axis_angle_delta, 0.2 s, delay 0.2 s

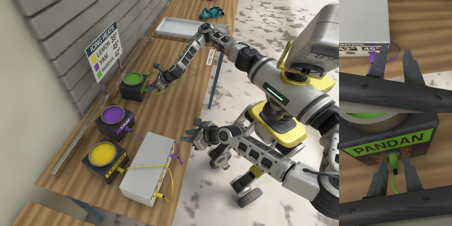R 424 -517 880, 54 -47 -70, -66 -75 0, 26. L 458 -76 988, 35 -66 -66, -88 -48 0, 27. Base. Camera 725 274 1662, -30 -56 -77, -88 48 0

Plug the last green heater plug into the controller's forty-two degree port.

right position: -5.3 -4.7 2.2; rotation: 0.09 0.17 0.98 14.0
left position: 0.0 0.0 0.0
base: 0.0 0.0 0.0
